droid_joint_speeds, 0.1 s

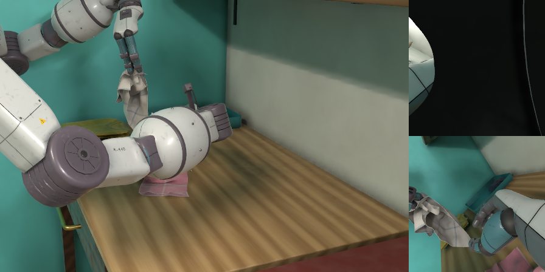R joints 47 15 -49 74 106 -60 -2, 597 187 142, -68 64 -35, 69 72 -1, 29, tips 22 34 153, 30 82 154, 6 84 154. L joints 36 45 -12 113 93 -98 -69, 538 259 290, 19 -10 -98, 29 95 -4, 0, tips 20 -46 154, 31 -62 155, 6 -59 154. Torso joints 553. Base. Camera 288 -1158 543, 30 91 -30, 95 -31 1

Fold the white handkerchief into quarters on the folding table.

[-0.18, 0.06, -0.06, 0.38, -0.28, 0.46, 0.32, 0.75, 0.000, -0.037, 0.006, 0.000, 0.029, 0.006, 0.000, 0.000, 0.000, 0.00, 0.00, 0.00, 0.02, 0.00, 0.00, 0.02, 1.00, 0.000, 0.000, 0.000, 0.000, 0.000, 0.000, 0.000, 0.000, 0.000, 0.000, 0.000, 0.000, 0.00]
